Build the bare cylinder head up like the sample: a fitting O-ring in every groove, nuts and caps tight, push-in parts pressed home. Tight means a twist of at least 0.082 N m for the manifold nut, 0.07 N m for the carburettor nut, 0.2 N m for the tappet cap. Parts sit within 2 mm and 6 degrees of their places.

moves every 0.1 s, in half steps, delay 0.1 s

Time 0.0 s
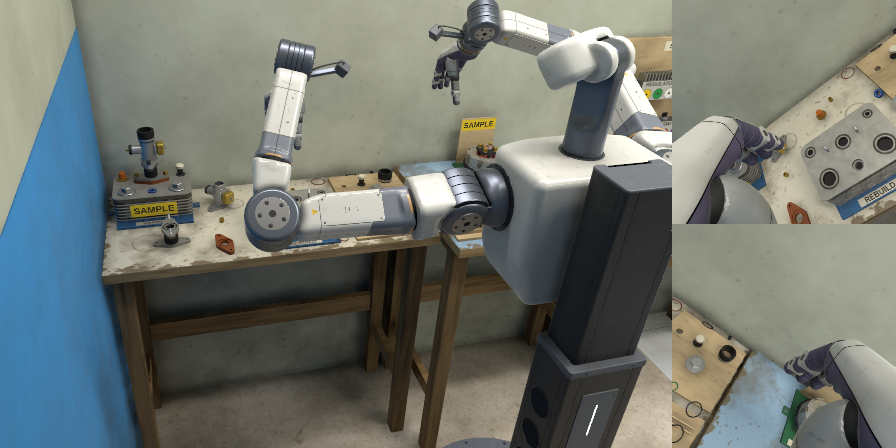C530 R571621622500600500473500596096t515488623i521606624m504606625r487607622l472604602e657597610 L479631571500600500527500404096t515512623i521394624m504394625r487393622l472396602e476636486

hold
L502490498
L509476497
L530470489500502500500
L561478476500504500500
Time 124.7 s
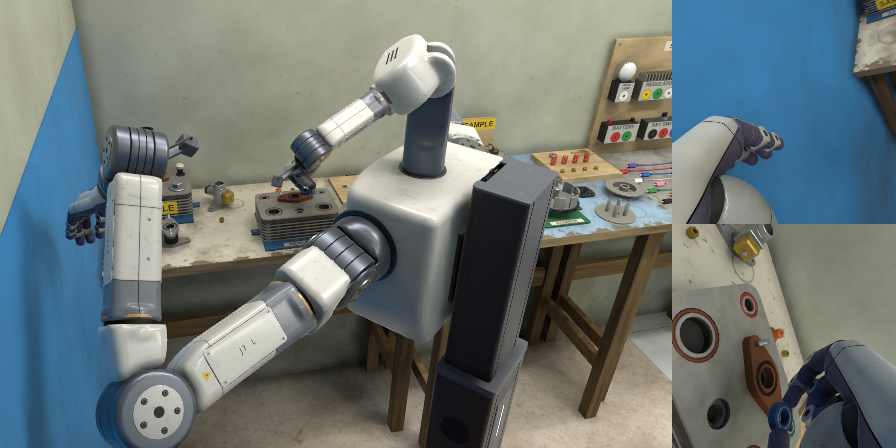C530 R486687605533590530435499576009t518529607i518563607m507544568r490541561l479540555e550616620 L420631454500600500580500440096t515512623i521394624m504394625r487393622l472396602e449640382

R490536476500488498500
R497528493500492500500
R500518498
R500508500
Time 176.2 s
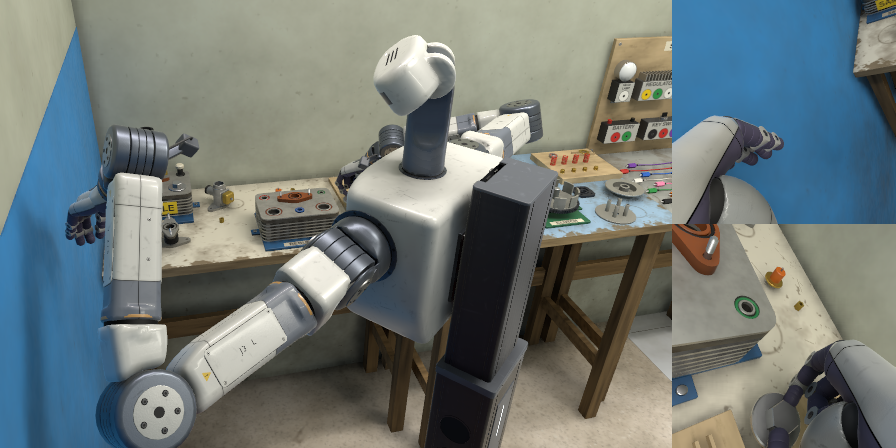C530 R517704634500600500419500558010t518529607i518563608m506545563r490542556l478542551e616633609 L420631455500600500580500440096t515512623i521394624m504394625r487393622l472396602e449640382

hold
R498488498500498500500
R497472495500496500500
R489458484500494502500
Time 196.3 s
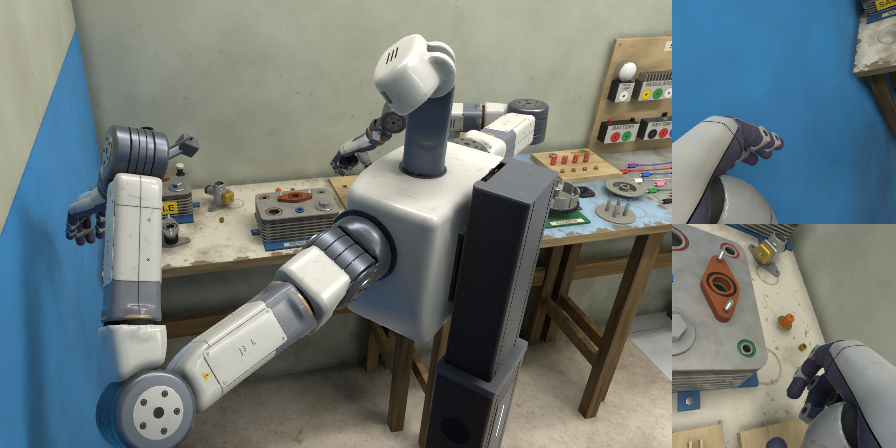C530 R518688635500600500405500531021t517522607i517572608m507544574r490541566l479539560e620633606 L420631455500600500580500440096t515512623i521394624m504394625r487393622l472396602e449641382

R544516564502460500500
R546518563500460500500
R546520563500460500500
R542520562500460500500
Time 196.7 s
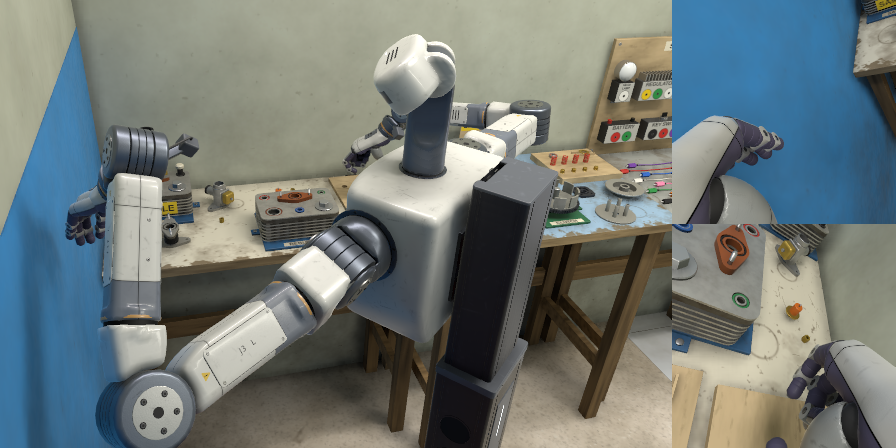C530 R526691646500600500400500507021t517522607i517572608m507544574r490541566l479539560e620633606 L420631454500600500580500440096t515512623i521394624m504394625r487393622l472396602e449641382

R539522557500462500500
R534526549502466500500
R526528539502472500500
R518526525500478500500
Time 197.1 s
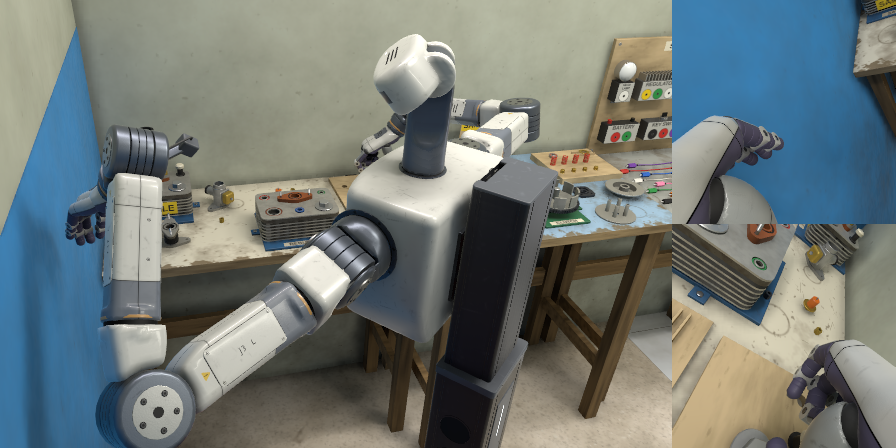C530 R534697658499600500402499480021t517522607i517572608m507544574r490541566l479539560e614633610 L420631455500600500580500440096t515512623i521394624m504394625r487393622l472396602e449641382

R508522512500484498500
R503514505
hold
hold
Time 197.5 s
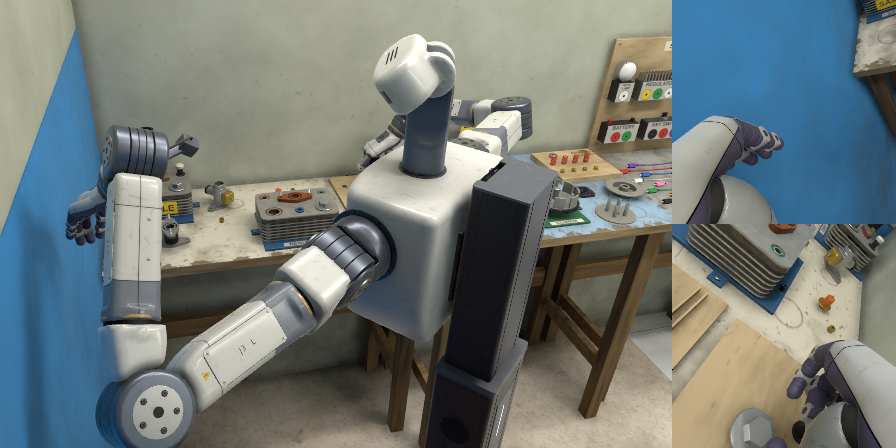C530 R535700660500600500404500473021t517522607i517572608m507544574r490541566l479539560e611633612 L420631455500600500580500440096t515512623i521394624m504394625r487393622l472396602e449641382

hold
R504516501500502500500
R506534503500504500500
R506544503500504500500
R504544503500504500500
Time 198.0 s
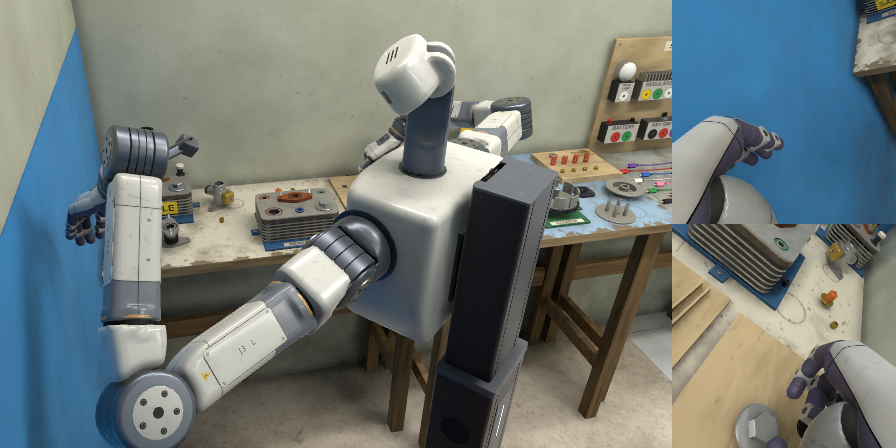C530 R536704660500600500403500475021t517522607i517572608m507544574r490541566l479539560e610633612 L420631454500600500580500440096t515512623i521394624m504394625r487393622l472396602e449641382

R502536500
R500522500
R498510500
hold
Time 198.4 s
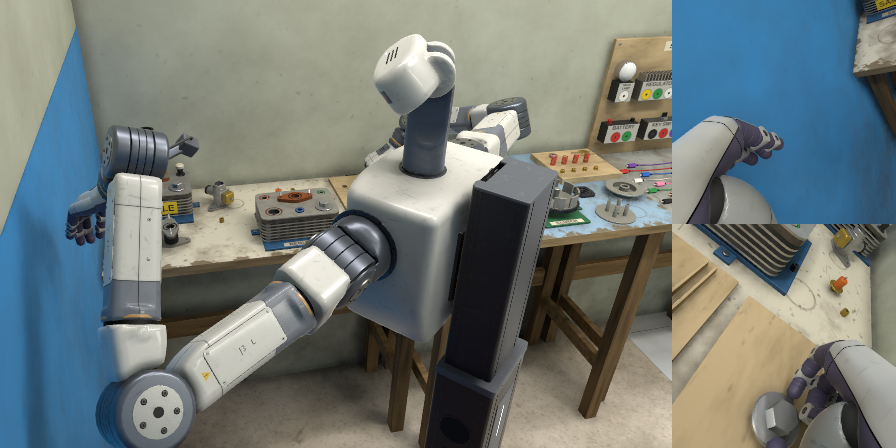C530 R536710660500600500403500476021t517522607i517572608m507544574r490541566l479539560e609634613 L420631455500600500580500440096t515512623i521394624m504394625r487393622l472396602e449641382

hold
hold
Rt500505500i500495500
hold
Ri500495500
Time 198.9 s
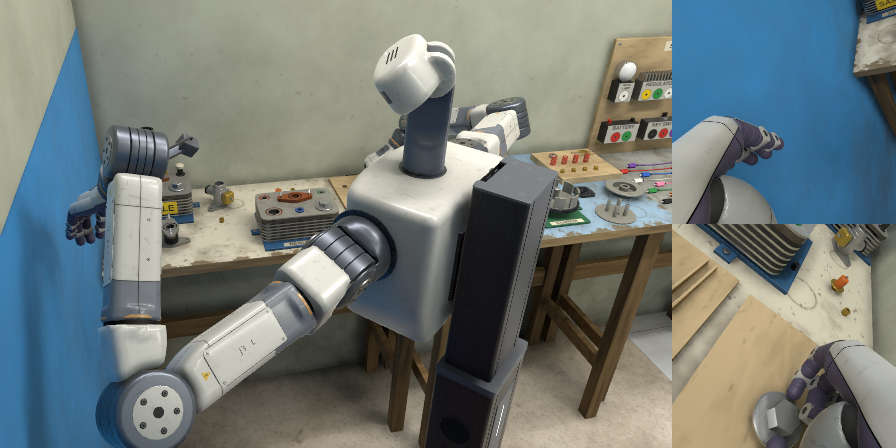C530 R536711660500600500403500476016t517525607i517569608m507544574r490541566l479539560e609634613 L420631455500600500580500440096t515512623i521394624m504394625r487393622l472396602e449641382

Ri501495500
Ri501495500
Rt500502499i500495500
Rt500503500i500498500
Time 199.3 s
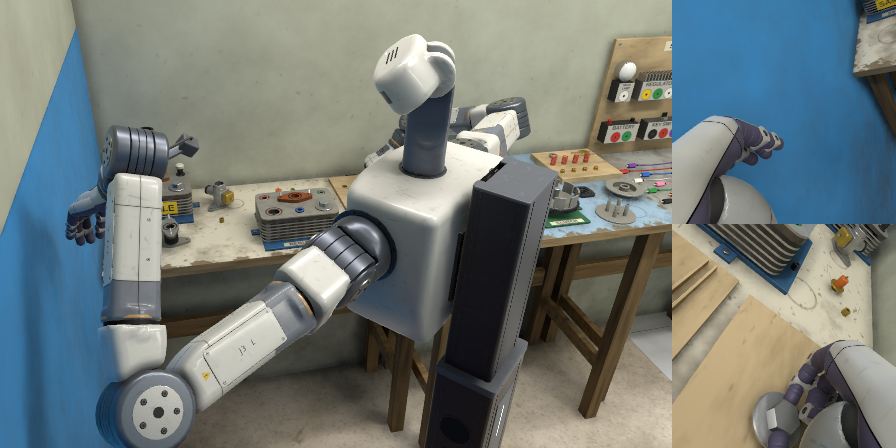C530 R536711660500600500403500476012t517527607i518564608m507544574r490541566l479539560e609634613 L420631455500600500580500440096t515512623i521394624m504394625r487393622l472396602e449641382

Rt500501499i500499499
Rt501503498i501496498m500500498r500500499l500501498
Rt500505497i501494497m500500497r500500497l500500497
Ri501494497m500500497l501500497
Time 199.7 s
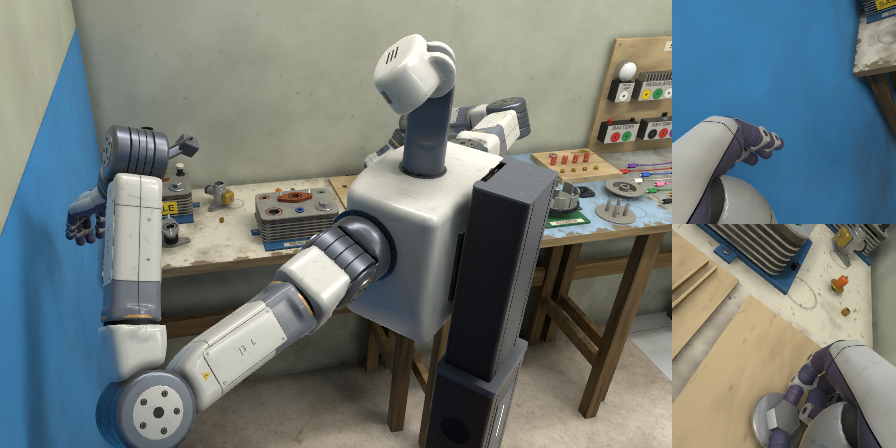C530 R536711660500600500403500476010t518528606i518563608m507544573r490541565l479539559e609634613 L420631455500600500580500440096t515512623i521394624m504394625r487393622l472396602e449641382

Rt500506498i501492497m500500497r500500497l501500497
Rm500500497r500500497
Rm500500497l500500498
Rm500500497r500500497l500500498
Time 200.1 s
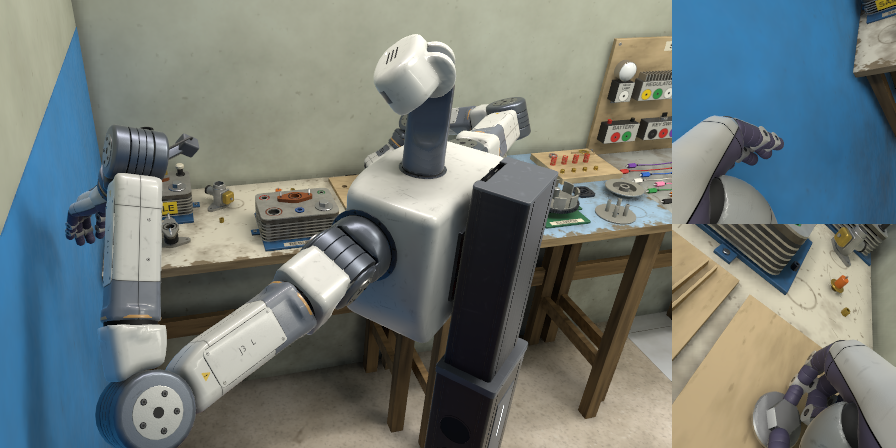C530 R536711660500600500403500476010t518529607i518564608m507544569r490541561l479539555e609634613 L420631454500600500580500440096t515512623i521394624m504394625r487393622l472396602e449641382

R500500500
R500494500m500500497r500501497l500501498
R500488500
R500482500m500500497l500501498
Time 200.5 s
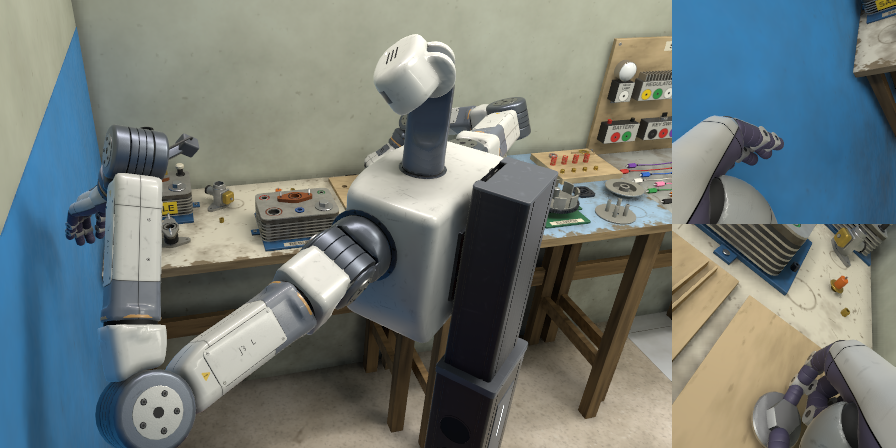C530 R536710660500600500403500476010t518529607i518564608m507544566r491541558l479540553e609634613 L420631455500600500580500440096t515512623i521394624m504394625r487393622l472396602e449641382

R500478500m500501498r499501498
R500474500
R500474500
Ri502491496m500500499r500501499l500501499
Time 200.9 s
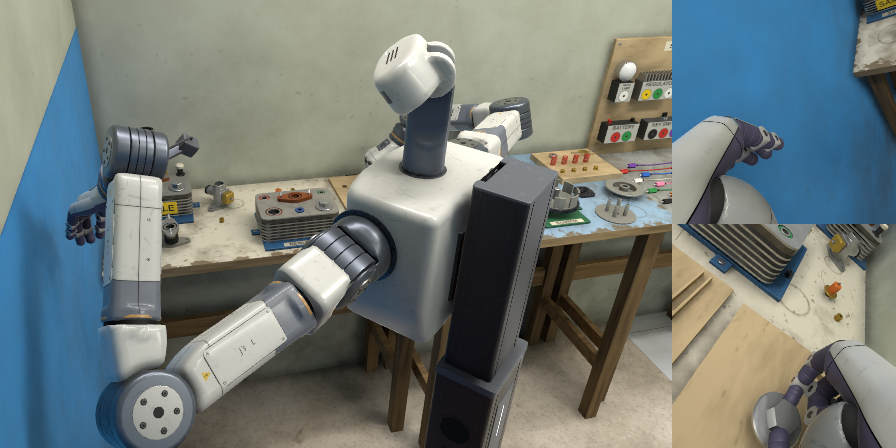C530 R536705660500600500403500476010t518529607i518564608m507545563r490542556l479541551e611633612 L420631455500600500580500440096t515512623i521394624m504394625r487393622l472396602e449641382

R500494502
hold
hold
hold
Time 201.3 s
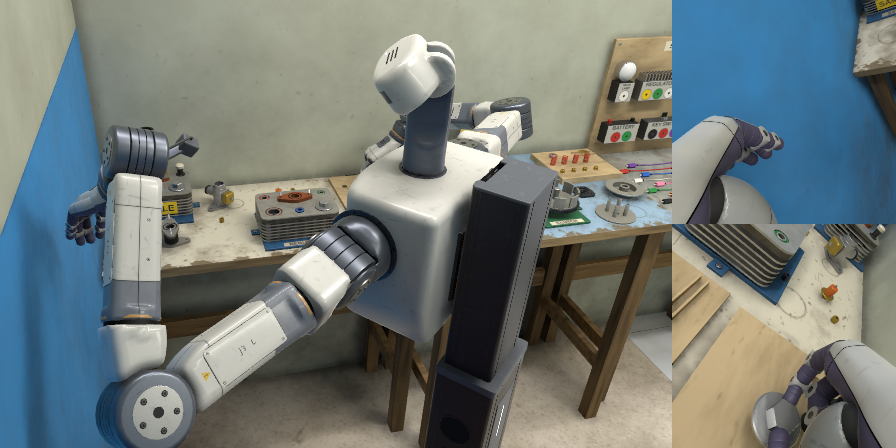C530 R536704660500600500403500476010t518529607i518563608m507545563r490543556l478542550e611633612 L420631455500600500580500440096t515512623i521394624m504394625r487393622l472396602e449641382

R497486495
R493470493
R479458482
R463452467
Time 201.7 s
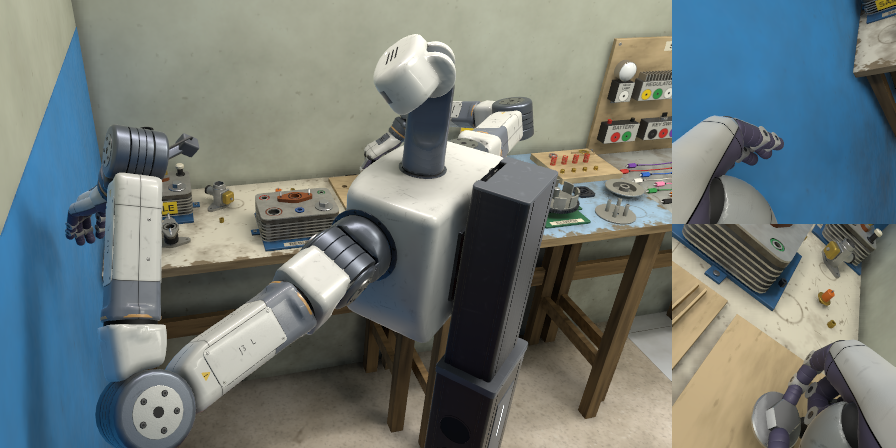C530 R535700659500600500403500476010t518529607i518563608m507545563r490543556l478542550e612633612 L420630455500600500580500440096t515512623i521394624m504394625r487393622l472396602e449641382

R444454450500500502500
R428458435
R417466427500498502500
R414472424
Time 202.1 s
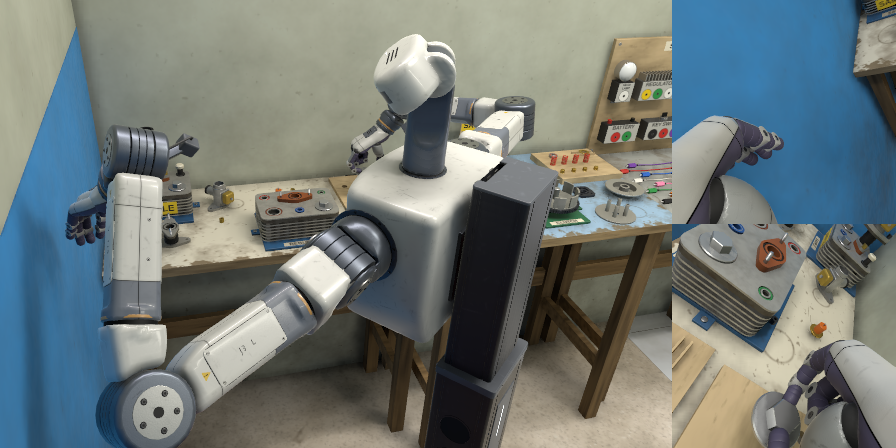C530 R521691647499600500403499476010t518529607i518563608m507545563r490543555l478542550e611632612 L420630454500600500580500440096t515512623i521394624m504394625r487393622l472396602e449641382

R414476424498498502500
R414478422
R414478422
R414478422500500502500e452490522 Le500498500
